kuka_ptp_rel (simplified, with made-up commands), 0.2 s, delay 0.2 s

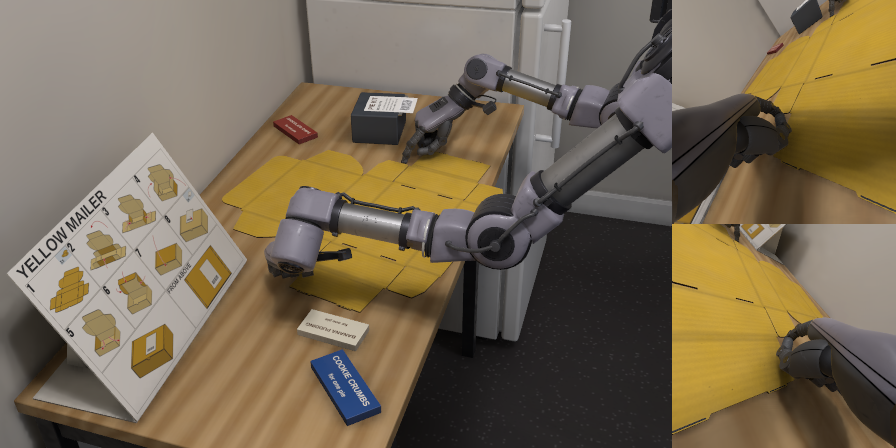R joints 18 7 85 35 -68 -42, 578 -233 849, 10 8 -99, 77 62 13, 0, tips 33 78 95, 26 110 121, 5 40 64, -11 37 59, -27 36 55. L joints 35 13 58 49 -71 -63, 632 283 849, 9 -10 -99, -63 77 -13, 0, tips 32 -78 95, 26 -110 122, 5 -41 64, -11 -37 59, -27 -36 55. Torso joints 592. Base. Camera -19 1299 1809, 40 -72 -57, -89 -44 -7

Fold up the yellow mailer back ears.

R: PTP_REL {A1 0.20, A2 0.00, A3 0.59, A4 -0.16, A5 -0.64, A6 0.44}
L: PTP_REL {A1 0.08, A2 0.07, A3 0.80, A4 -0.15, A5 -0.60, A6 0.63}
